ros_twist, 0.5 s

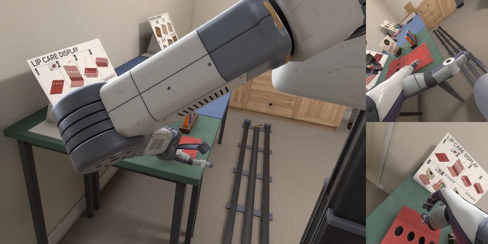R 547 -146 879, 11 1 -99, 99 10 11, 11, tips 16 36 122, 23 61 124, 6 62 124, -10 41 65, -21 39 58. L 345 -29 803, -4 -2 -100, -25 97 -1, 96, tips 123 -21 42, 27 -146 94, 4 -154 102, -18 -143 100, -39 -123 85. Base. Camera 113 626 1350, 28 -84 -46, -93 -36 10

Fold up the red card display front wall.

right_twist: {linear: {x: 0.027, y: 0.014, z: -0.017}, angular: {x: -0.07, y: 0.66, z: 0.00}}
right_gripper: {position: 0.022}
right_thumb: {thumb_x: -0.001, thumb_y: -0.014, thumb_z: 0.004}
right_index: {index_x: 0.001, index_y: 0.007, index_z: 0.002}
right_middle: {middle_x: 0.000, middle_y: 0.007, middle_z: 0.002}
right_ring: {ring_x: 0.000, ring_y: 0.000, ring_z: 0.003}
right_little: {little_x: 0.000, little_y: 0.000, little_z: 0.004}
left_twist: {linear: {x: -0.008, y: 0.002, z: -0.039}, angular: {x: 0.00, y: 0.00, z: 0.00}}
left_gripper: {position: 0.096}
left_thumb: {thumb_x: 0.000, thumb_y: 0.000, thumb_z: 0.000}
left_index: {index_x: -0.002, index_y: 0.005, index_z: 0.005}
left_middle: {middle_x: 0.002, middle_y: -0.006, middle_z: -0.010}
left_ring: {ring_x: 0.001, ring_y: -0.005, ring_z: -0.005}
left_little: {little_x: 0.000, little_y: -0.001, little_z: -0.002}
cmd_vel: {linear: {x: 0.000, y: 0.000}, angular: {z: 0.000}}
